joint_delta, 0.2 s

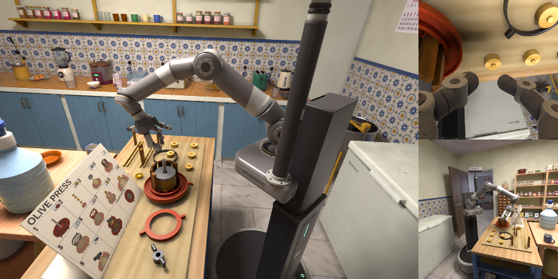R joints -41 48 0 73 -42 101 60, 519 329 194, -18 -40 -90, 70 -70 18, 22, tips 0 -24 176, 30 120 161, 0 22 178, -30 117 164. Torso joints 808. Base. Camera -356 738 758, 66 -56 -49, -63 -77 3

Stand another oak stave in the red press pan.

R502538500439437478368501t500500500i500506495m500500500r500505496 B500500500
